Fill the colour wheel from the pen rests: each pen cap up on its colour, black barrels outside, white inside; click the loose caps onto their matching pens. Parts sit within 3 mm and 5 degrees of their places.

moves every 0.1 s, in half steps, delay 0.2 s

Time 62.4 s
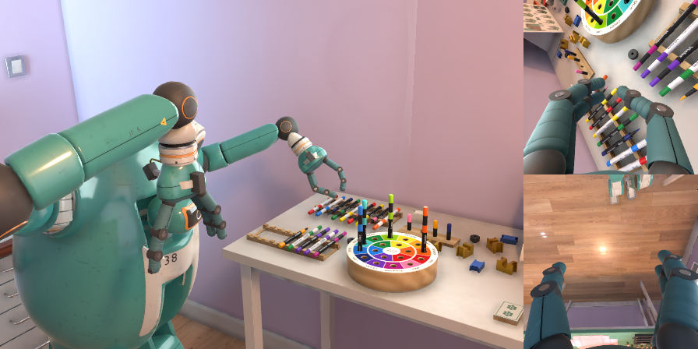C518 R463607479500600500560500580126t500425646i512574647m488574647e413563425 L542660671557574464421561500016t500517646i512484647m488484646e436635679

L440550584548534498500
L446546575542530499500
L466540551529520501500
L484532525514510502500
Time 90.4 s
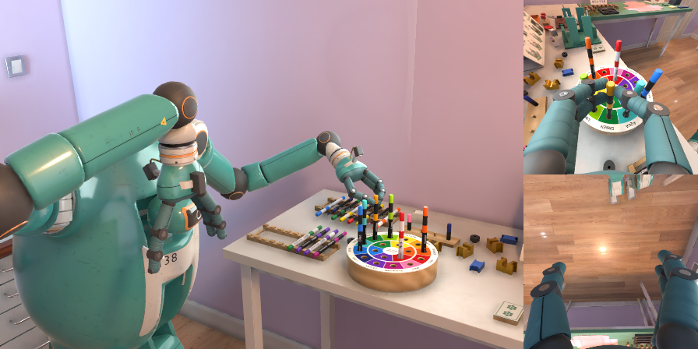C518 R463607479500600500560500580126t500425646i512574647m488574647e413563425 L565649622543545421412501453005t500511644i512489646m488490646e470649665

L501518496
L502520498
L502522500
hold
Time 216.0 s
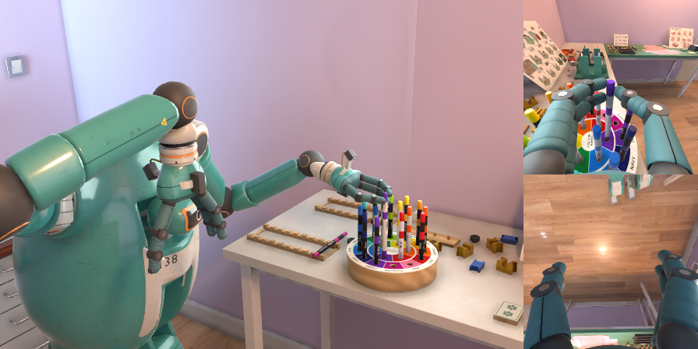C518 R463607479500600500560500580126t500425646i512574647m488574647e414563424 L565638595569518429428499430008t500512645i512488646m488487646e461660657

L502506500522500522500
L502502498527500526500
L502504498529500527500
L502508498529500527500
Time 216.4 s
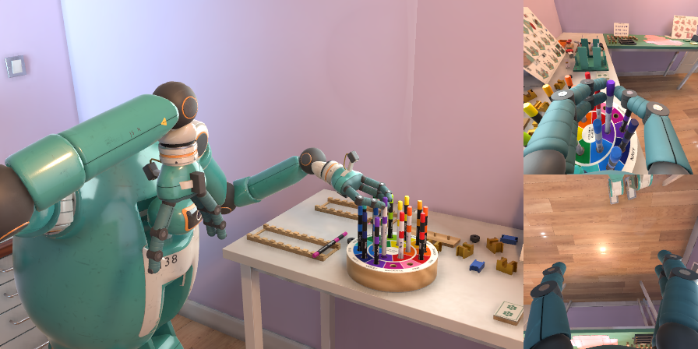C518 R463607479500600500560500580126t500425646i512574647m488574647e414563424 L565641596565533432428499431007t500512645i512488646m488487646e467653663

L502510498529500527500
L502512500527500528500
L502512498527500528500m500502500
L502514498529500527500
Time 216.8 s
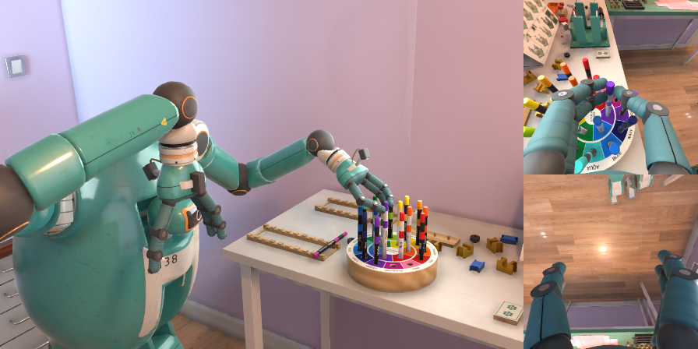C518 R463607479500600500560500580126t500425646i512574647m488574647e414563424 L565643595557556440428500431006t500512645i512488646m488489645e476644667

L504516497529500527500
L504518497527500528500i500506498m500502499
L504516497525500526500t500497499i500505499m500501500
L502510500517500515500t500499499i500503499m500499500
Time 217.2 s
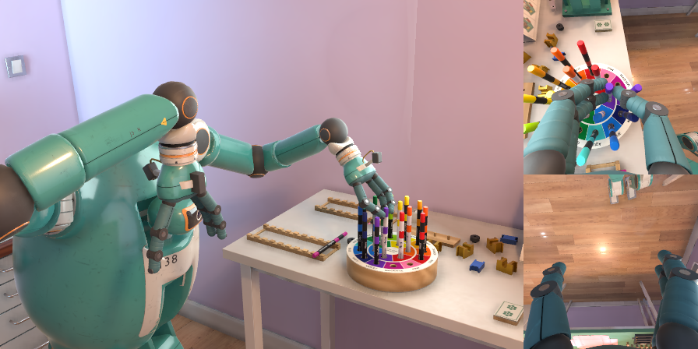C518 R463607479500600499560500580126t500425646i512574647m488574647e414563424 L565647595541580457428500430004t500510645i512488646m488490645e492629666

Lt500499500
hold
hold
L500500498
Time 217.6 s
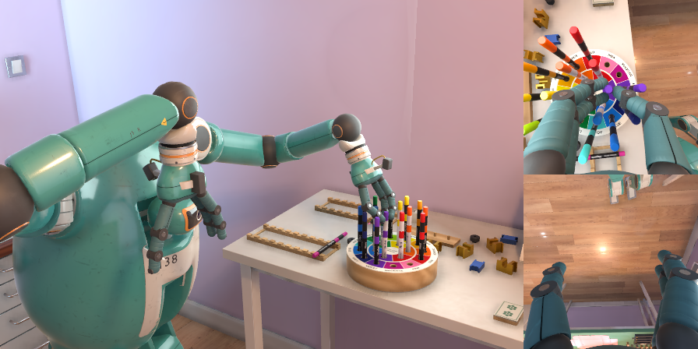C518 R463607479500600500560500580126t500425646i512574647m488574647e414563424 L565649595534588465428500430004t500510645i512488646m488490645e497626664

L500498498t500499500i500501500
L500496500t500501500i500499500
L502490500t500502500i500498500m500498500
L502478500t500504500i500497500m500496500
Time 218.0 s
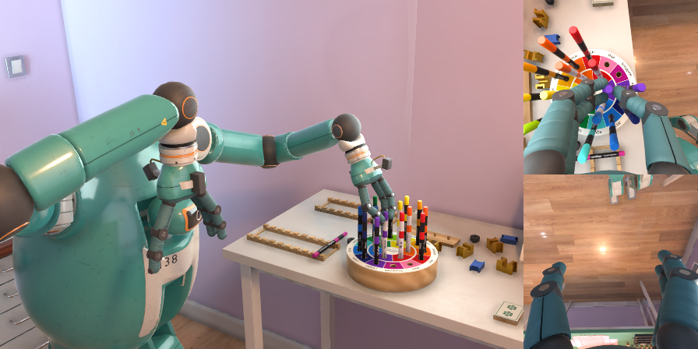C518 R463607479500600500560500580126t500425646i512574647m488574647e414563424 L565649595534588465428500430005t500511645i512488646m488490645e497626664

L500466500i500497500m500497500
L499458504500502500500t500503500i500498500m500497501
L499456508502504500500t500503500m500498501
L503466520504508497500i500499500m500498501
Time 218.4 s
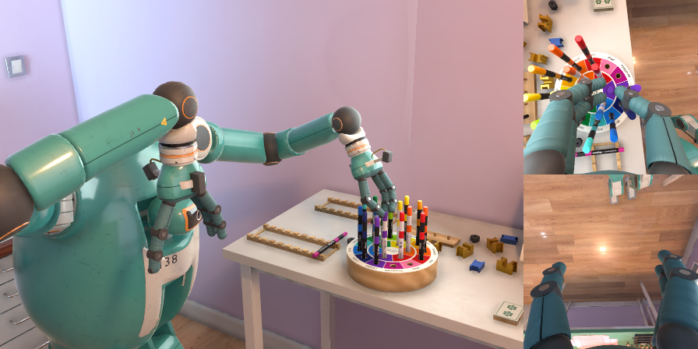C518 R463607479500600500560500580126t500425646i512574647m488574647e414563424 L565642595533587465428500431012t500515645i512485646m488486646e498622664

L504480534507514493500
L509492572516526485500
L513496605522538478500m500499500
L513500622526544475500
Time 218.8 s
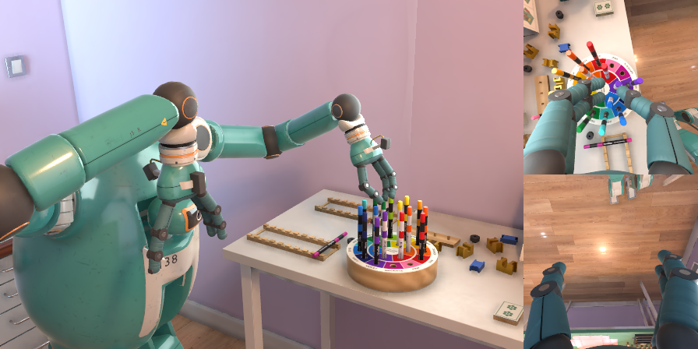C518 R463607479500600500560500580126t500425646i512574647m488574647e414563424 L567637604535588467421509440016t500517645i512484646m488485646e496618668

L513504622528546475500
L514516613529542479500
L513532605529540481500
L511552600527538481500
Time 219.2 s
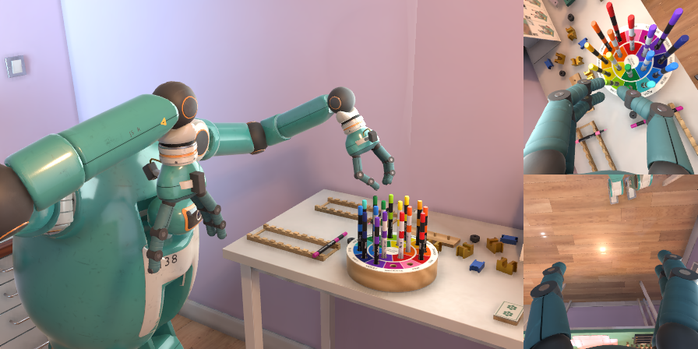C518 R463607479500600500560500580126t500425646i512574647m488574647e414563424 L570638630540587471410533472016t500517645i512484646m488484646e485618676

L511568600527536481500
L511574600527536483500
L511574600527536483500
L511572600527536483500
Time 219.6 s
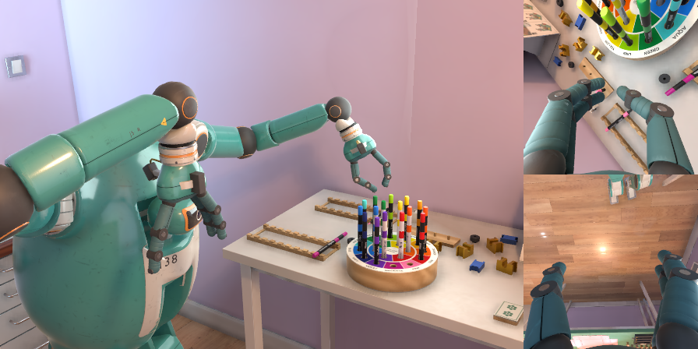C518 R463607479500600500560500580126t500425646i512574647m488574647e414563424 L573652652545586476412547505016t500517645i512484646m488484646e476623678

L511572600528536485500
L511572596528536485500
L512570589528534485500
L509558561521524490500
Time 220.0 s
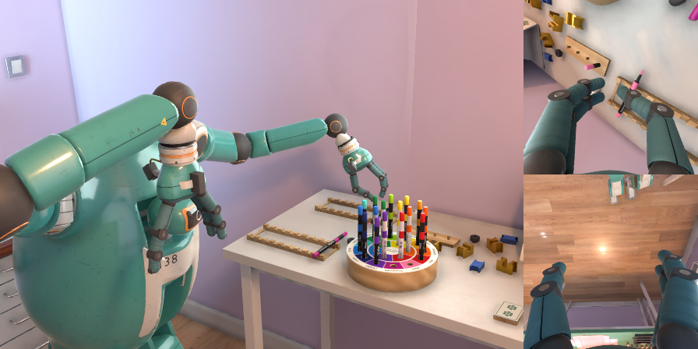C518 R463607479500600500560500580126t500425646i512574647m488574647e414563424 L575667674549585480424552538016t500517645i512484646m488484646e473627678

L504542532511512496500
L502530512506504497500
L501524504
L500516500502500500500
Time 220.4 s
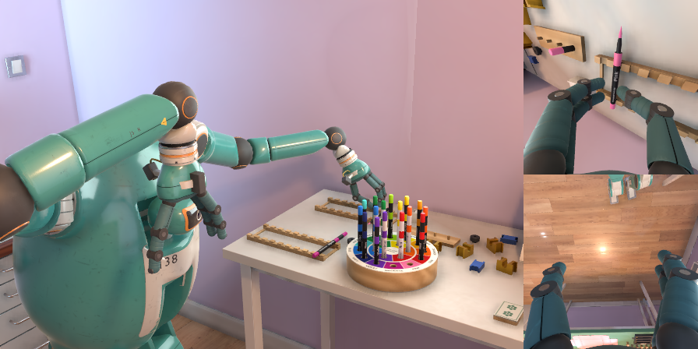C518 R463607479500600500560500580126t500425646i512574647m488574647e414563424 L576677683551584483432552551016t500517645i512484646m488484646e474630676

hold
hold
hold
L504508499
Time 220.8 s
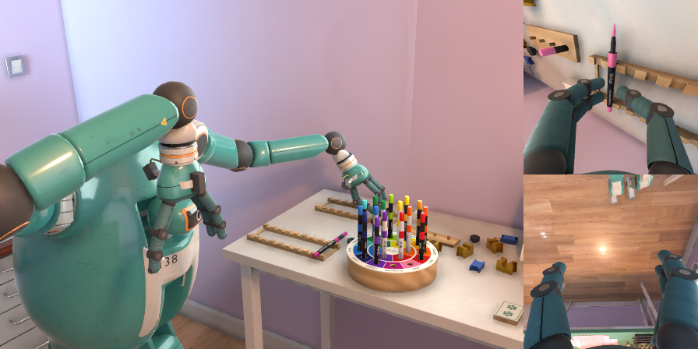C518 R463607479500600500560500580126t500425646i512574647m488574647e414563424 L576679683551584483432551552016t500517645i512484646m488484646e474631676

L510516498
L511520496
L511518496500502500500
L508514497
L506510499
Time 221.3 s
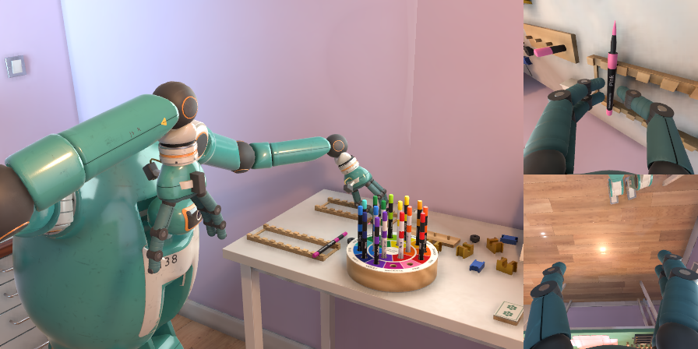C518 R463607479500600500560500580126t500425646i512574647m488574647e414563424 L578683682551584483432551552016t500517645i512484646m488484646e476632674

hold
hold
L500500500
hold
